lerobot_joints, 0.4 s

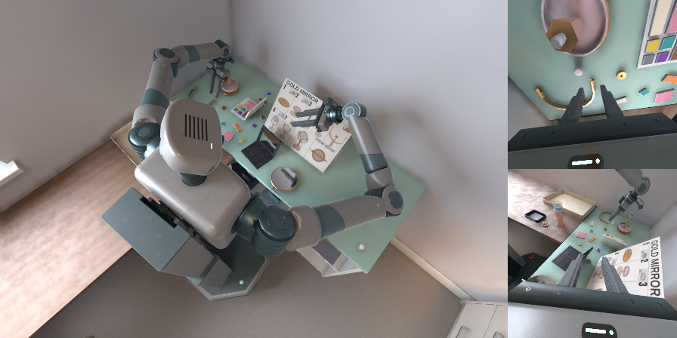R joints 68 38 -62 99 111 -68 -52, 594 -34 258, -13 78 -61, 98 20 5, 45. L joints 84 45 -108 55 100 -92 1, 621 515 62, -37 5 -93, -14 -99 0, 40. Torso joints 703. Base. Camera -66 -281 1110, 36 27 -89, 59 -81 0
{"right_j1.pos": 67.6, "right_j2.pos": 38.1, "right_j3.pos": -61.9, "right_j4.pos": 98.5, "right_j5.pos": 111.3, "right_j6.pos": -68.2, "right_j7.pos": -51.6, "right_grip.pos": 35, "left_j1.pos": 84.5, "left_j2.pos": 44.8, "left_j3.pos": -108.3, "left_j4.pos": 54.8, "left_j5.pos": 100.3, "left_j6.pos": -91.6, "left_j7.pos": 0.9, "left_grip.pos": 31, "t1.pos": 702.8, "forward.pos": 0.0, "left.pos": 0.0, "turn_left.pos": 0.0}

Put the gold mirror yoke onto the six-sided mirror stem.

{"right_j1.pos": 67.5, "right_j2.pos": 38.1, "right_j3.pos": -61.9, "right_j4.pos": 98.5, "right_j5.pos": 111.4, "right_j6.pos": -68.2, "right_j7.pos": -51.6, "right_grip.pos": 35, "left_j1.pos": 81.0, "left_j2.pos": 45.8, "left_j3.pos": -107.8, "left_j4.pos": 56.6, "left_j5.pos": 99.3, "left_j6.pos": -88.2, "left_j7.pos": 1.9, "left_grip.pos": 31, "t1.pos": 702.8, "forward.pos": 0.0, "left.pos": 0.0, "turn_left.pos": 0.0}
